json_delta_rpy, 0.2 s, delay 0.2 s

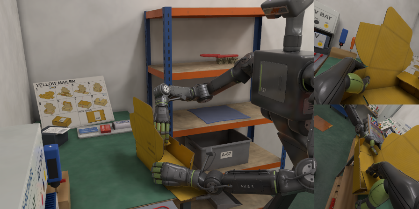R 481 -214 70, 4 6 -100, 27 96 7, 82, tips 15 -1 124, 21 94 125, 4 97 125, -13 95 122, -28 96 106. L 573 8 41, 31 -88 -35, -88 -13 -45, 0, tips 17 -52 119, 20 -65 125, 4 -57 124, -12 -55 121, -27 -60 109. Base. Camera 820 932 556, -25 -93 -27, -96 26 -3

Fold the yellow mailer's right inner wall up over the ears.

{"right": {"position": {"x": -4.9, "y": 6.4, "z": 0.6}, "rotation": {"roll": -1.0, "pitch": -1.0, "yaw": -8.0}, "middle": {"middle_x": 0.1, "middle_y": -3.2, "middle_z": 0.0}, "ring": {"ring_x": 0.1, "ring_y": -0.3, "ring_z": 0.0}, "little": {"little_x": -0.3, "little_y": -0.4, "little_z": -0.3}}}
